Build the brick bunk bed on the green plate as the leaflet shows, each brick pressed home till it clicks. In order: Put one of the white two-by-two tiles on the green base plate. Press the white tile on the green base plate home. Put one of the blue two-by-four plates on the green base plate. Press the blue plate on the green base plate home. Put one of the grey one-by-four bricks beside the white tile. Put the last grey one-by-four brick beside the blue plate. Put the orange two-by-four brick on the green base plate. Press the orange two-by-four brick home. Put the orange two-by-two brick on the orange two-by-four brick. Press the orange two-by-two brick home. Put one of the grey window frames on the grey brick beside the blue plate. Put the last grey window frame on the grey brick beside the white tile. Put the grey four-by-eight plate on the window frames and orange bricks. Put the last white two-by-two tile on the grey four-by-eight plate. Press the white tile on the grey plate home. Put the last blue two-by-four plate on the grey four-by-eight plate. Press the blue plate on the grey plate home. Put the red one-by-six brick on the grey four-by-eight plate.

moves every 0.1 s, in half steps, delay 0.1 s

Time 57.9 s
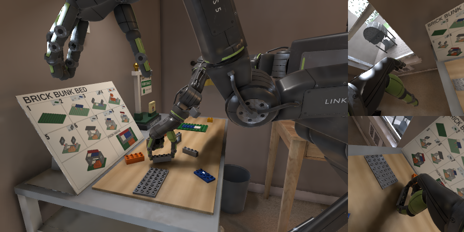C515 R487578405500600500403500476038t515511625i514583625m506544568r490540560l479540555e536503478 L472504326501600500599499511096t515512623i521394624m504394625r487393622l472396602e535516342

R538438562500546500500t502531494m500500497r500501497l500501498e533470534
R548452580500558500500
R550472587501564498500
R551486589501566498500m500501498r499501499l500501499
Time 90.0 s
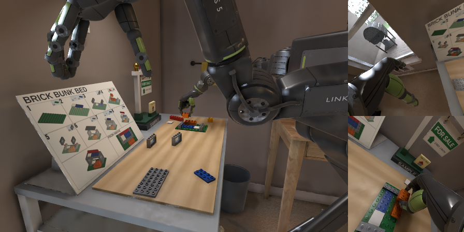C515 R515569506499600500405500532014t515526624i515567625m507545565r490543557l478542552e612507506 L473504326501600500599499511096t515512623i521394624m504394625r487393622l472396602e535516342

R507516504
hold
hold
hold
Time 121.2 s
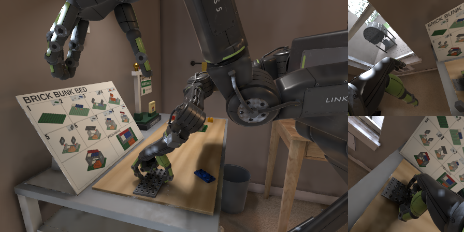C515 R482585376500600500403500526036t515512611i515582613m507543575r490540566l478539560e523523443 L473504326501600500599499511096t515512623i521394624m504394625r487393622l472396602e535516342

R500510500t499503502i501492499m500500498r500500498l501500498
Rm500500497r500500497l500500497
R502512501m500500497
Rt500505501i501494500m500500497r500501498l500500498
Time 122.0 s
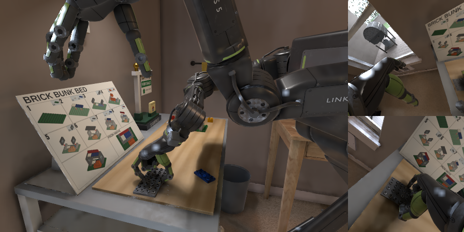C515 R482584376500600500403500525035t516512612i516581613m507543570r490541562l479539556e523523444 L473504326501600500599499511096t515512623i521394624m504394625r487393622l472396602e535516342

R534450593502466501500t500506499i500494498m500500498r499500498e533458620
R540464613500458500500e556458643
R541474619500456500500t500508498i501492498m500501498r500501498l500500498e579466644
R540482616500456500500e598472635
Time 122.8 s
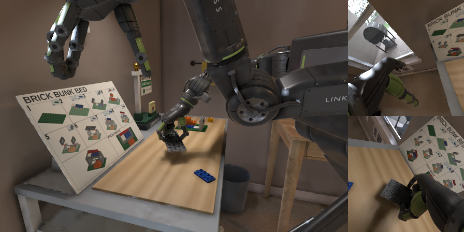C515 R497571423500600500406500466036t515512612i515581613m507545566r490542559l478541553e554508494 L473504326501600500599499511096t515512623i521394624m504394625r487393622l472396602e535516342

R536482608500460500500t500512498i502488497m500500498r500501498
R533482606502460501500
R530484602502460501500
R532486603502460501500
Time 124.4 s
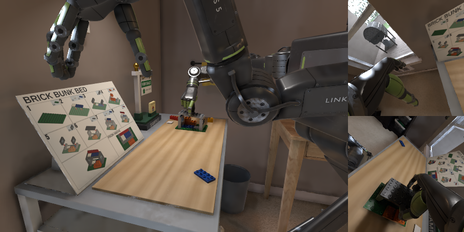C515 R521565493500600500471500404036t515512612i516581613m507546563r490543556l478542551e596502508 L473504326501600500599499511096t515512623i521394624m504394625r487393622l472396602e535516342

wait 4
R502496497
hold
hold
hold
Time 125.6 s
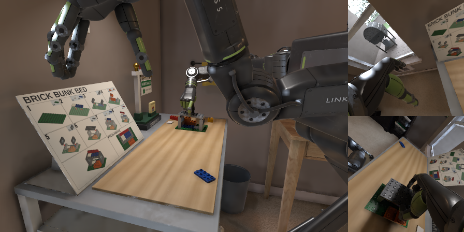C515 R520566493508600497471499404036t515512612i516581613m507546563r490543556l478542551e591503507 L473504326501600500599499511096t515512623i521394624m504394625r487393622l472396602e535516342

R501500498
R501498498500496500500
R502498497500500500500
R503498495500506500500
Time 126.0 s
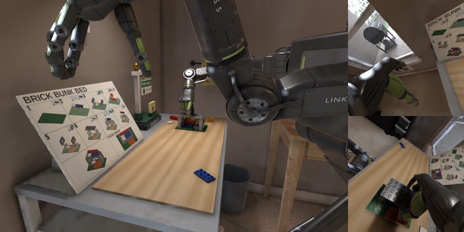C515 R520567493512599496472500404036t515512612i516581613m507546563r490543556l478542551e589503507 L473504326501600500599499511096t515512623i521394624m504394625r487393622l472396602e535516342

R504498498
R504500501500498500500t502513498
hold
R503500499
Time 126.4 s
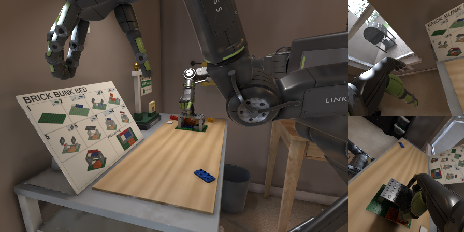C515 R520567493512599496470499405036t515512612i516581613m507546563r490543556l478542551e589503507 L473504326501600500599499511096t515512623i521394624m504394625r487393622l472396602e535516342

R503504499
R503508499
R504512501
R504516501
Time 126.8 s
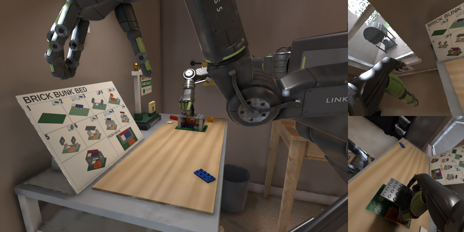C515 R520567493511599496471499404036t515512611i516581612m507546563r490543556l478542551e589503507 L473504326501600500599499511096t515512623i521394624m504394625r487393622l472396602e535516342

R506520502
R506524502
R508526503
R508528503
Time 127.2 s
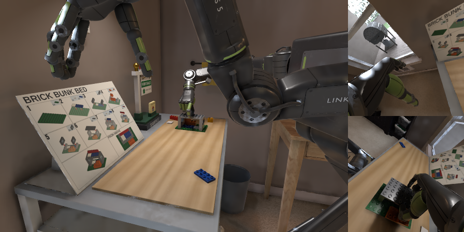C515 R520569493511599496470499404036t515513610i516582612m507546563r490543556l478542551e589503507 L473504326501600500599499511096t515512623i521394624m504394625r487393622l472396602e535516342

R508530503501500498500
R508534503t501511500i501488499
R508536503t500507501i500491501m500499501l500499501
R500500500500500500500t500505501i500494501m500499502r500499502l500499502
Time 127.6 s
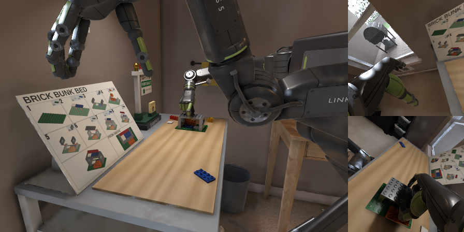C515 R520569493510599495470498405037t515513610i516583610m507546563r490543556l478542551e589503507 L473504326501600500599499511096t515512623i521394624m504394625r487393622l472396602e535516342

R500498500501500498500i500494502m500499504r500499503l501499503
hold
hold
R504504498
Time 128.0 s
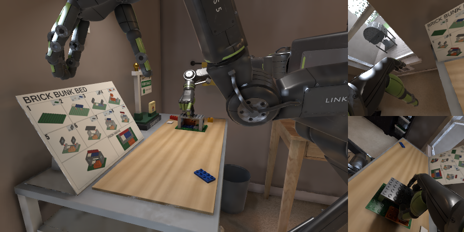C515 R520568494510599495471498404036t516513611i516582612m507544567r490542559l479541553e589503507 L473504326501600500599499511096t515512623i521394624m504394625r487393622l472396602e535516342

hold
R504504498501500498500t500504500r500500501
R504500498t500502500i500498500r500499500
R504494498501500498500t500499501i500501501r500500499
R504492498t500498503i500503504r500500499
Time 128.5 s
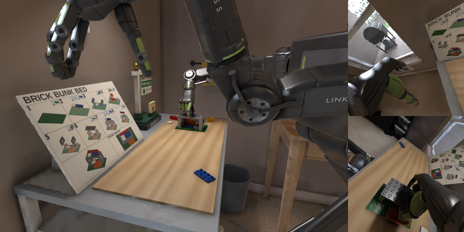C515 R520568493510599495470499404036t515512611i515582612m507544567r490542560l479541554e589503507 L473504326501600500599499511096t515512623i521394624m504394625r487393622l472396602e535516342

R501490498
R496476502502510501500t500498503m500499503r500500502l500500502
R493460507503518502500m500499505r500499505l500498503
R497468505503514502500m500500505
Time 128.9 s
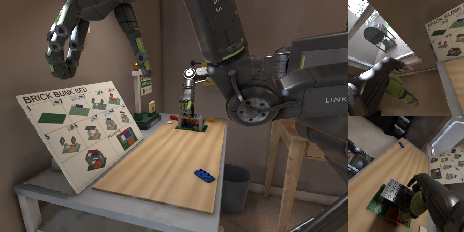C515 R520566494511599496468500405039t515510614i515585616m507544568r490542559l479541554e590503507 L473504326501600500599499511096t515512623i521394624m504394625r487393622l472396602e535516342

R500486500m500500504r500498503l500498503
Rr500500502l500500502
Rr500500502
R500496500500502500500t500502497i500495494m500500501l501500502
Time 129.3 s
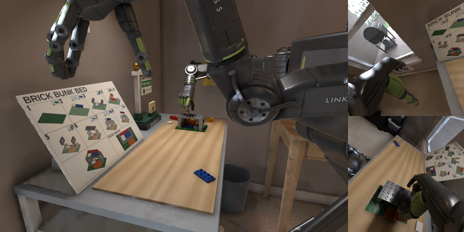C515 R519562495510599497462501408039t515510615i515585616m507543573r490540564l478539558e592502507 L473504326501600500599499511096t515512623i521394624m504394625r487393622l472396602e535516342

R490490508502520501500t500505493i500495493
R478484519505542503500t501505493i501495493
R471488526505556503500t501504495i501496496
R467494531505564503500t500500501i500499500
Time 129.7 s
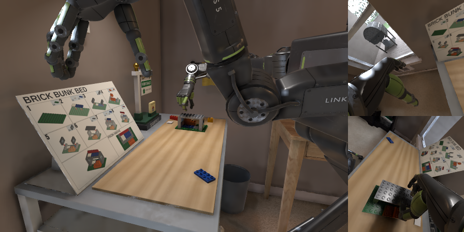C515 R516561497508600497448502415032t515514609i515579610m507543574r490541566l479539560e594502508 L473504326501600500599499511096t515512623i521394624m504394625r487393622l472396602e535516342

R464496532505566503500t500504500i501496498m500500499r500500499l500501499
R463496530505566503500t500502499i500498499m499500500r500499500
R463498530505568503500t501506497i501494497m500500498r500500498l500501498
R463498530504568505500t500499500i500499500m500500501r500500501l500500501
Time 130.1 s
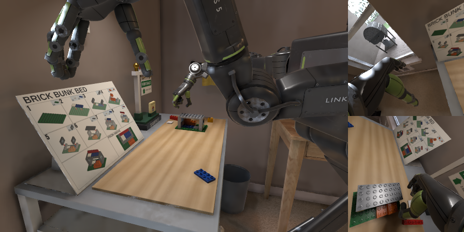C515 R508561504505600498414504449027t516518608i516575607m506543574r490540565l479539559e597501508 L473504326501600500599499511096t515512623i521394624m504394625r487393622l472396602e535516342

R464504532504566505500t500499500i499502501m500500501
R463512530502568504500i499504501
R461528529501568503500t500499499
R462544528501566503500
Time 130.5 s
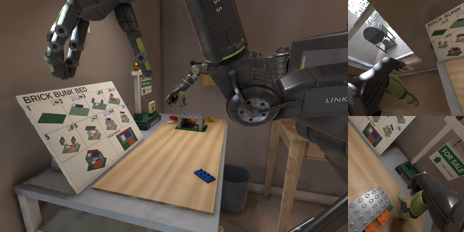C515 R500562511502600500400502492026t516518607i516575607m506543574r490540566l479539560e596500508 L473504326501600500599499511096t515512623i521394624m504394625r487393622l472396602e535516342

R470566523501554503500
R480582516500538500500
R492576509501522498500
R499554502
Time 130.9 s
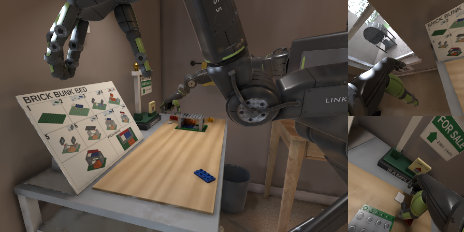C515 R492576517500600500407500537028t516517606i516577607m506543574r490540566l479539560e587503507 L473504326501600500599499511096t515512623i521394624m504394625r487393622l472396602e535516342

R503528499
hold
hold
hold
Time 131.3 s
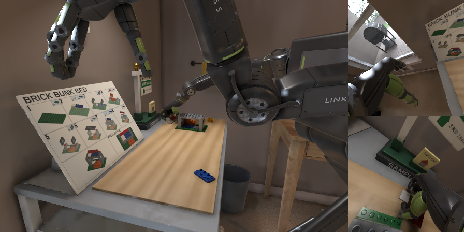C515 R492584518500600500409500541028t516517606i516577607m506543574r490540566l479539560e584505506 L473504326501600500599499511096t515512623i521394624m504394625r487393622l472396602e535516342

hold
R502500501
R499504504500502500500
R499506504
R500506500
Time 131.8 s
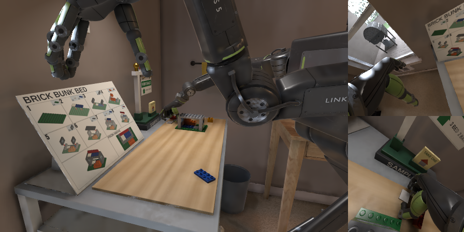C515 R492584518500600500409500541028t516517606i516577607m506543574r490540566l479539560e584505506 L473504326501600500599499511096t515512623i521394624m504394625r487393622l472396602e535516342

R501506498
R502506497
R502506497
R501506498
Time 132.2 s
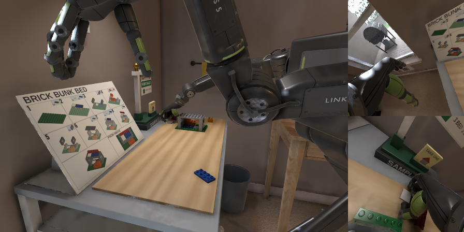C515 R491587519500600500409500541028t516517606i516577607m506543574r490540566l479539560e583506506 L473504326501600500599499511096t515512623i521394624m504394625r487393622l472396602e535516342

R501496498
hold
hold
hold
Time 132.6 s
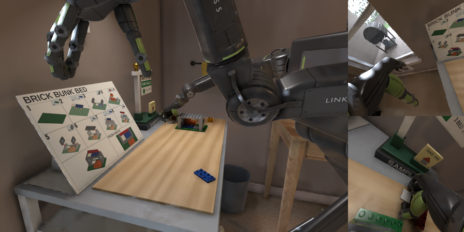C515 R491587519500600500409500541028t516517606i516577607m506543574r490540566l479539560e583506506 L473504326501600500599499511096t515512623i521394624m504394625r487393622l472396602e535516342

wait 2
R504494498t501505500i501494500
R507494497t502512500i502488500
Ri501488500
Rt500503500i499500500
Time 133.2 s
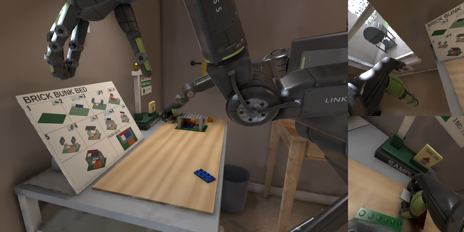C515 R492586519500600500409500541021t517522607i517571607m506543574r490540566l479539560e583506506 L473504326501600500599499511096t515512623i521394624m504394625r487393622l472396602e535516342

R501496498t500499499i500499499m500500498r500500498l500500499
Rm500500497r500500497l500500497
Rt500502499i501496499m500500497
R502492497i501496499m500500497r500500497
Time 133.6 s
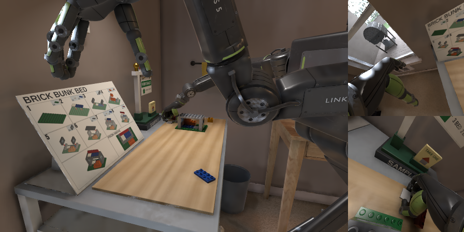C515 R492586519500600500409500541016t517525606i517568607m506544573r490540565l479539559e583506506 L473504326501600500599499511096t515512623i521394624m504394625r487393622l472396602e535516342

R502468497t500504499l500501498
R508440496t500505499i500495499m500500498r500501498
R523414484499498502500i500494498m500500498
R543404468500496500500t501506498i501493498m500500498r499501498l501500499
